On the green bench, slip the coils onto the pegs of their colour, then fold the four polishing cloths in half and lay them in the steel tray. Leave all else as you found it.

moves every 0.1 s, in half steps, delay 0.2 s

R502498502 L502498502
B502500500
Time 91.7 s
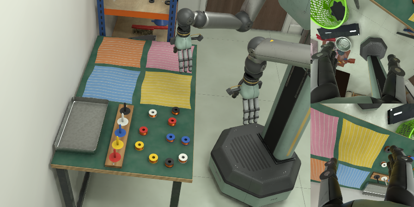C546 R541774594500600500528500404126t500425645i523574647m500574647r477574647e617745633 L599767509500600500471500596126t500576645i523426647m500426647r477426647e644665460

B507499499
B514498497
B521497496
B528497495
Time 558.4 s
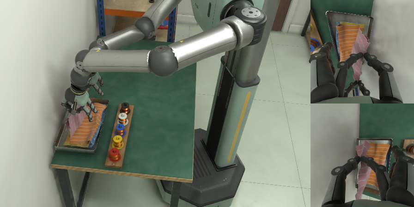C546 R432776546472589536596529502000t500487647i523577645m500502647r477586642e498736598 L426776507474595516404473505000t500513646i523423645m500495648r477413642e515684478

hold
hold
hold
hold
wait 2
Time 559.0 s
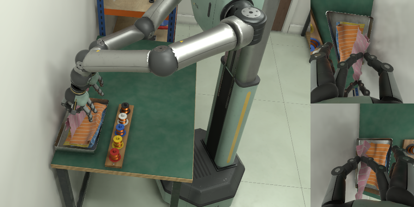C546 R432776546472589536596529502000t500487647i523577645m500502647r477586642e498736598 L426776507474595516404473505000t500513646i523423645m500495648r477413642e515684478

hold
hold
hold
hold
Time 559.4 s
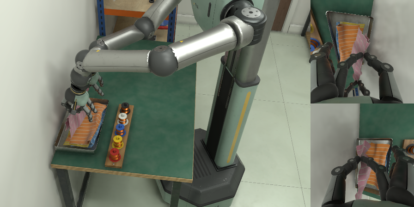C546 R432776546472589536596529502000t500487647i523577645m500502647r477586642e498736598 L426776507474595516404473505000t500513646i523423645m500495648r477413642e515684478

hold
hold
hold
hold
hold
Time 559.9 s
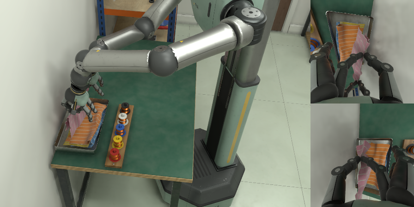C546 R432776546472589536596529502000t500487647i523577645m500502647r477586642e498736598 L426776507474595516404473505000t500513646i523423645m500495648r477413642e515684478

hold
hold
hold
hold
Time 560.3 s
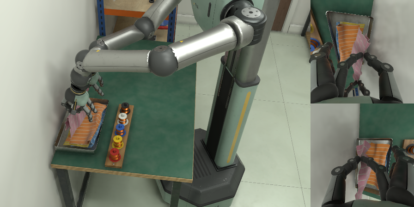C546 R432776546472589536596529502000t500487647i523577645m500502647r477586642e498736598 L426776507474595516404473505000t500513646i523423645m500495648r477413642e515684478

R496498504498500500500 L496498504500500502500
R492500507498500502500 L490498507500500506500
R489502509 L488498507501498508500
R489504509500498502500 L488498507501498508500
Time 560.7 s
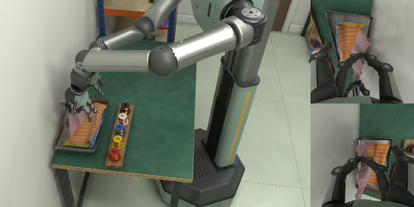C546 R431776546472589535596530501000t500487647i523577645m500502647r477586642e498735599 L425776507473595516404472505000t500513646i523423645m500495648r477413642e515685479

R488502507 L486498507501500508500
R490502507498498504500 L486500507501500508500
R490502507 L486500507501498508500
R490502507 L486498507501498508500
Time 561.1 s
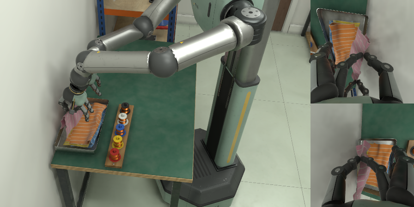C546 R429778548471589535595531502000t500487647i523577645m500502647r477586642e496735600 L422776508468593516406467504000t500513646i523423645m500495648r477413642e515686478

R488502507498500502500 L487498509501498508500
R490504507498500504500 L488500507501498508500
R492508507 L490500507501500508500
R494508504 L492500505500500506500
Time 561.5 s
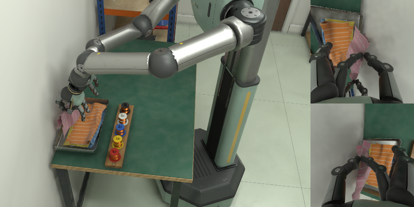C546 R426779549468589534594533502000t500487647i523577645m500502647r477586642e495734602 L418776510462591516408461503000t500513646i523423645m500495648r477413642e515687479

R496508504 L492504505500500504500
R500510502 L492506505500500504500
R502512502 L496510504
R506510502 L500512502
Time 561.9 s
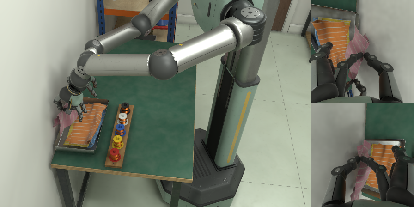C546 R424781549468588534594534502000t500487647i523577645m500502647r477586642e494734602 L416777511458589517410457503000t500513646i523423645m500495648r477413642e515689479

R508508499 L504512502
R512506497500500498500 L508512501
R514504497500500496500 L512510499500500498500
R514502497500500496500 L514508497500500496500
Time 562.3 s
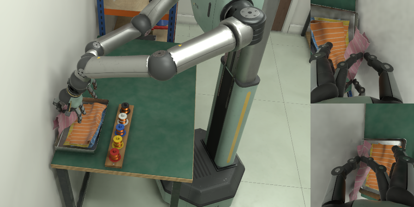C546 R425784549468588534594534502000t500487647i523577645m500502647r477586642e495734602 L415780511457589517410456503000t500513646i523423645m500495648r477413642e515691480

R514502499 L514506497
R514502499500502498500 L516506497500500498500
R512502499500502496500 L516506497500500496500
R512502497 L516506497
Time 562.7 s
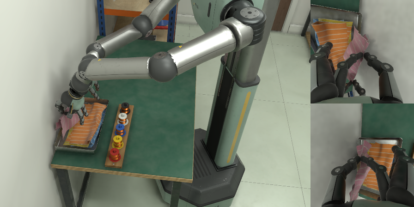C546 R428785548470589534595531502000t500487647i523577645m500502647r477586642e496735601 L418783510459590517409458503000t500513646i523423645m500495648r477413642e516691478

R512504497500500498500 L516506497500500496500
R514504497500502498500 L516506497
R514502499500502496500 L516504499498502496500
R514502499 L516506497
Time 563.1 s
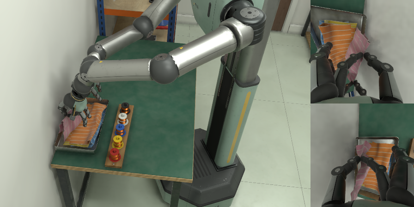C546 R430786547472590534596529501000t500487647i523577645m500502647r477586642e497735600 L420784509462591517408461503000t500513646i523423645m500495648r477413642e516692478

R514504499498500498500 L514506499500500498500
R514504499498502498500 L516506499500500496500
R512504499500502496500 L516506497500500496500
R512504501 L516506497500500496500
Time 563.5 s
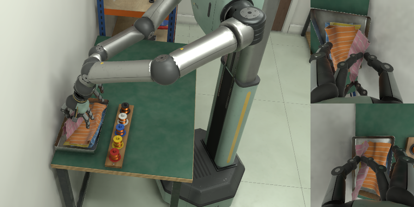C546 R433787546475591533596527500000t500487647i523577645m500502647r477586642e499737599 L424786508464592516407463504000t500513646i523423645m500495648r477413642e517692476

R512504501500500498500 L514506499
R510502499 L512504501500502498500
R506500502 L510502501
R504500502 L504500502500500498500
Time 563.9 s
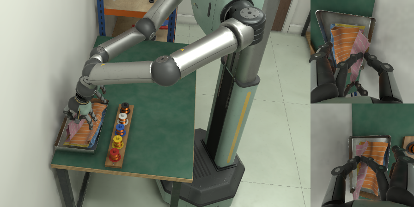C546 R435788546477591534597525500000t500487647i523577645m500502647r477586642e500737599 L426788507466593516406465504000t500513646i523423645m500495648r477413642e518693476

L502498502
hold
hold
hold
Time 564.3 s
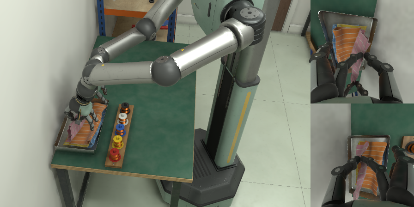C546 R435789545477591534597525500000t500487647i523577645m500502647r477586642e500737599 L427788507468593517406466504000t500513646i523423645m500495648r477413642e517693476

hold
hold
hold
hold
hold
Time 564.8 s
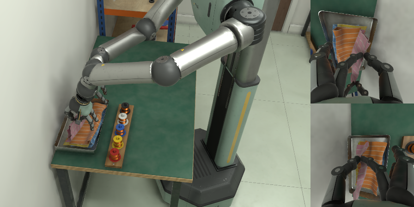C546 R435789545477591534597525500000t500487647i523577645m500502647r477586642e500737599 L427788507468593516406466504000t500513646i523423645m500495648r477413642e518693476

hold
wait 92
R498492504 L498492502500500502500
R492486505500500504500 L494484502500500504500
R488480505498498506500 L492478505500500504500
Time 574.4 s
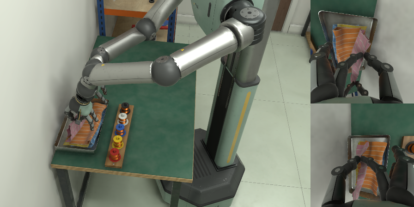C546 R435789545477591534597525500000t500487647i523577645m500502647r477586642e500737599 L427788507468593516406466504000t500513646i523423645m500495648r477413642e518693476

R486478505498498506500 L492478505500498504500
R486478505500498506500 L492478505500498506500
R486478505501498508500 L492478505
R486478505499498508500 L490478503500500504500e494486506
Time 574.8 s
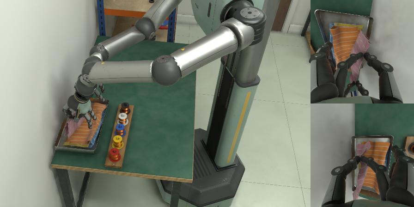C546 R432785546473590533596529500000t500487647i523577645m500502647r477586642e498736600 L425784507464592517407463503000t500513646i523423645m500495648r477413642e518691475

R486480505498498506500 L490478505500500506500
R484484505500498506500 L490482505500500506500
R484488507501498508500 L488484503500498506500
R486490507501496508500 L486486503
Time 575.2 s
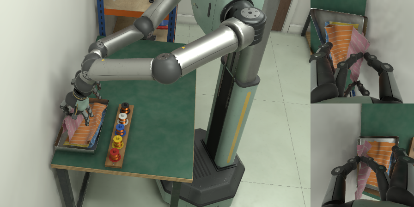C546 R428780546467589532594534502000t500487647i523577645m500502647r477586642e496736601 L422780508461590517408460503000t500513646i523423645m500495648r477413642e518688474

R486488505501496508500 L488486505500500504500
R486490505500498506500 L488488507500500506500
R486492507500498506500 L488490505500500506500
R486492507500498506500 L490492505500500506500
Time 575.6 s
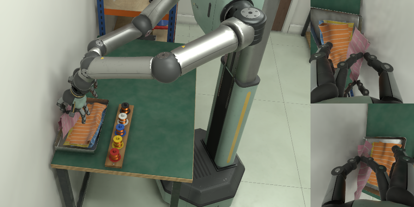C546 R425778547462587532592539504000t500487647i523577645m500502647r477586642e494735603 L419777508458589517410457502000t500513646i523423645m500495648r477413642e517688475

R486492507500498506500 L490490505
R488492505500498506500 L490490505500498504500
R490492505 L490492505500498504500
R494494504498500504500 L496496504
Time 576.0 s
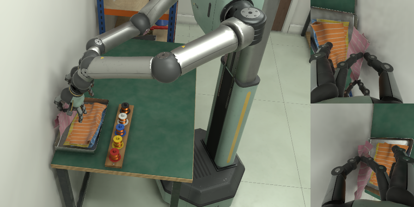C546 R421777548458585532590543506000t500487647i523577645m500502647r477586642e492734605 L416775509454587517411453502000t500513646i523423645m500495648r477413642e517688475

hold
R504498502500500500500
hold
hold
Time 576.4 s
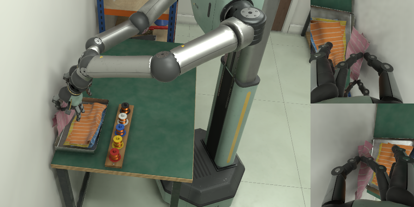C546 R420776549456584531589545506000t500487647i523577645m500502647r477586642e492733605 L415775509453587517412452501000t500513646i523423645m500495648r477413642e517688476

hold
hold
hold
hold
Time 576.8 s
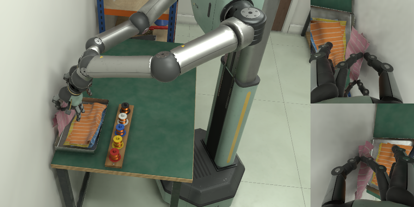C546 R420776548456584532589545506000t500487647i523577645m500502647r477586642e492733605 L415775509453587517412452501000t500513646i523423645m500495648r477413642e517688476

hold
hold
hold
hold
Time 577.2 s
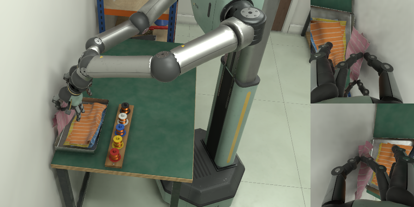C546 R420776548456584532589545506000t500487647i523577645m500502647r477586642e492733605 L415775509453587517412452501000t500513646i523423645m500495648r477413642e517688476

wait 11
R502504502 L502502502
R502510502 L502508502
R502512504 L502510502
R502512504 L502510502
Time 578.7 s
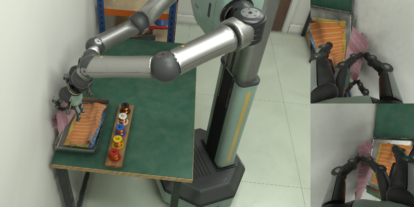C546 R420777548456584532589545506000t500487647i523577645m500502647r477586642e492733605 L415776509453587517412452501000t500513646i523423645m500495648r477413642e517689476

R502514502 L502510504
R502512502 L502510504
R502510502 L502510502
R502512502 L504510502
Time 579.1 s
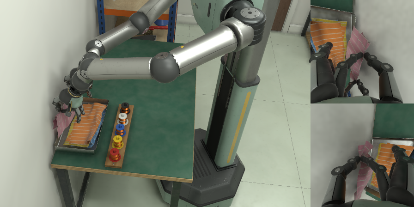C546 R420781549456584532589545506000t500487647i523577645m500502647r477586642e492734606 L414778510453587517412452501000t500513646i523423645m500495648r477413642e516690477

R504512502 L504510502
R508510501500500498500 L506510502
R512508501500502496500 L508510501
R514504499500502494500 L510508499498502498500
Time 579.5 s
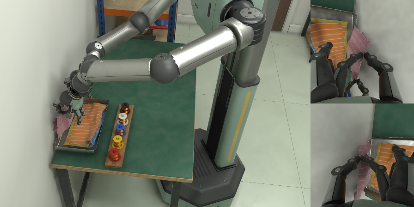C546 R420783548456584532589545506000t500487647i523577645m500502647r477586642e492734606 L415781509453587517412452501000t500513646i523423645m500495648r477413642e516691477

R514502497500502494500 L512506499498502496500
R514502499500502494500 L512504499500500496500
R516502499498502494500 L514504499500500496500
R516502499498502494500 L516502499500500494500
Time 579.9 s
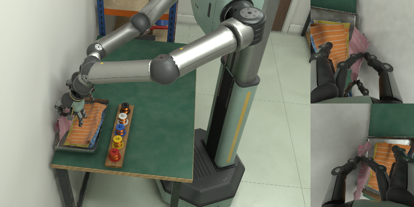C546 R423785548460586532591541504000t500487647i523577645m500502647r477586642e494734604 L416783509455588517411454502000t500513646i523423645m500495648r477413642e517692477

R516502499500502494500 L516502499
R514500499500502494500 L514502499500500496500
R514500499500502494500 L514504499500502494500
R516500499500502494500 L514502499
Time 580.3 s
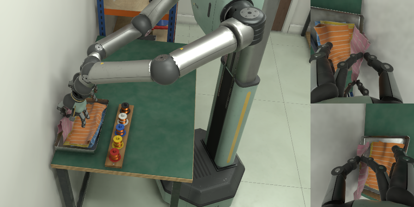C546 R425786547464588532593537503000t500487647i523577645m500502647r477586642e495735603 L419784509458589517410457502000t500513646i523423645m500495648r477413642e517692476

R516502499500502494500 L514502499500500496500
R516502499500502494500 L516502499500500494500
R516502501500502494500 L516504499
R518502501500502494500 L514504499498500496500
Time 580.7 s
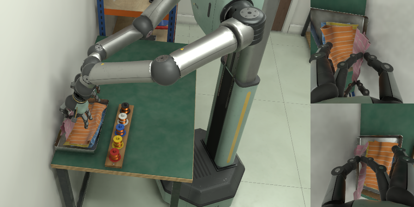C546 R429787546469590532595532501000t500487647i523577645m500502647r477586642e497736601 L422786508462591517408461503000t500513646i523423645m500495648r477413642e517692476

R518502499500502494500 L514504499498500494500
R516502499500502494500 L512502501500502494500
R516502501500502494500 L514504499
R514502501 L512504499500500496500
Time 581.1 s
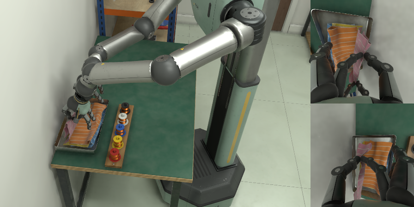C546 R432788546474591532596527500000t500487647i523577645m500502647r477586642e498737599 L425787507465592516407464504000t500513646i523423645m500495648r477413642e517692476

R508500501500500498500
hold
hold
R502498502
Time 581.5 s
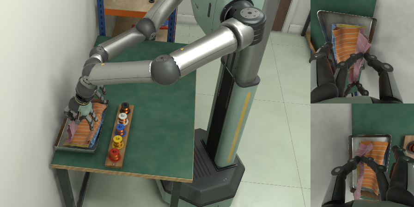C546 R434788546477592532597525499000t500487647i523577645m500502647r477586642e499737599 L426788507467593516406466504000t500513646i523423645m500495648r477413642e517692476

hold
hold
hold
hold
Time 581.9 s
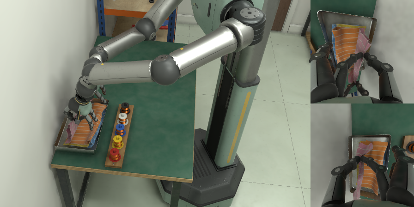C546 R434788546477592532597525499000t500487647i523577645m500502647r477586642e499737599 L426788507467593516406466504000t500513646i523423645m500495648r477413642e517692476

hold
hold
hold
hold
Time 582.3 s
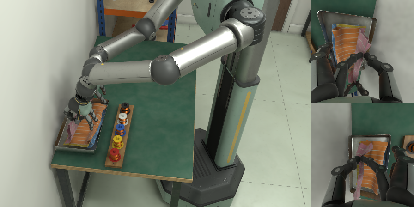C546 R434788546477592532597525499000t500487647i523577645m500502647r477586642e499737599 L426788507467593516406466504000t500513646i523423645m500495648r477413642e517692476

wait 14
R498498502 L498498502500500502500
R492498503500500502500 L494498502
R490498505500500504500 L492498505
R488500505 L492500505500500502500
